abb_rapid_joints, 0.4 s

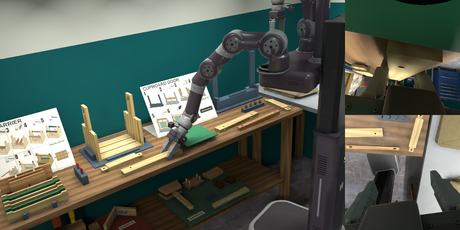R joints 27 2 -5 133 0 50 -27, 296 -306 475, 0 0 -100, 0 -100 0, 94. L joints 19 87 37 38 -103 38 -25, 470 472 20, 17 69 -70, -97 23 0, 45. Torso joints 865. Base. Camera -607 1481 832, 65 -65 -38, -73 -68 -9
T_ROB_R: MoveAbsJ [26.7,2.3,-5.2,133.2,0.0,49.7,-26.6], vmax, fine, tool0;
T_ROB_R: g_MoveTo 94.0;
T_ROB_L: MoveAbsJ [19.0,86.5,36.6,38.2,-103.4,38.2,-25.5], vmax, fine, tool0;
T_ROB_L: g_MoveTo 44.8;
Set_torso [864.9];
Set_base [0.0,0.0,0.0];

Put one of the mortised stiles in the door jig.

T_ROB_R: MoveAbsJ [25.1,2.8,-4.9,132.9,2.3,49.4,-26.4], vmax, fine, tool0;
T_ROB_R: g_MoveTo 54.0;
T_ROB_L: MoveAbsJ [19.0,84.6,37.7,39.3,-103.7,38.3,-25.1], vmax, fine, tool0;
T_ROB_L: g_MoveTo 34.4;
